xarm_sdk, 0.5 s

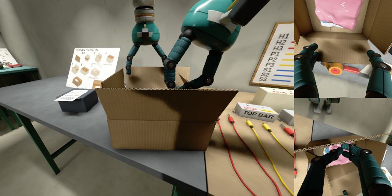R 399 -53 185, -5 38 -92, 2 93 38, 0, tips 0 -8 143, 12 4 145, -12 4 146. L 601 14 185, 11 -4 -99, 2 100 -4, 125, tips 0 71 145, 12 -70 146, -12 -71 146. Base. Head 2 25. Camera 200 3 259, 90 3 -43, 3 -100 0
right.set_servo_cartesian([399.2, -52.8, 184.8, 157.8, -2.7, -179.8])
right.set_gripper_position(0)
right.move_thumb(0.0, -7.6, 143.4)
right.move_index(11.5, 3.9, 145.3)
right.move_middle(-11.5, 4.3, 145.9)
left.set_servo_cartesian([600.8, 13.7, 185.4, -177.7, 6.5, 179.2])
left.set_gripper_position(842)
left.move_thumb(0.0, 71.4, 145.3)
left.move_index(11.5, -69.9, 146.1)
left.move_middle(-11.5, -71.3, 146.2)
base.move(0.0, 0.0, 0.0)
head.move(1.6, 25.4)

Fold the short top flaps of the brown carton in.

right.set_servo_cartesian([374.5, -31.6, 184.2, 157.7, -3.0, -182.2])
right.move_thumb(0.0, 5.8, 136.7)
right.move_index(11.5, -5.5, 140.5)
right.move_middle(-11.5, -6.6, 141.0)
left.set_servo_cartesian([585.5, 24.3, 185.7, -177.6, 6.8, 177.6])
left.set_gripper_position(835)
left.move_thumb(0.0, 70.9, 145.9)
left.move_index(11.5, -70.0, 146.1)
left.move_middle(-11.5, -69.0, 146.6)
base.move(0.1, -0.3, 0.0)
